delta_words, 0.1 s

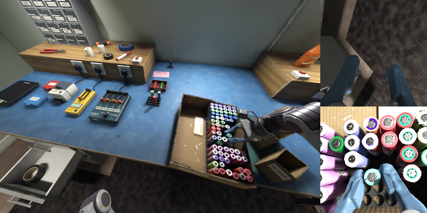R 289 418 190, -57 82 5, 8 0 100, 17. L -121 830 -103, -1 72 69, 1 69 -72, 36. Base. Head 0 50. Camera 932, 0 77 64, 100 0 0

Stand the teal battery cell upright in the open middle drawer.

R up 8 close 17 L right 0
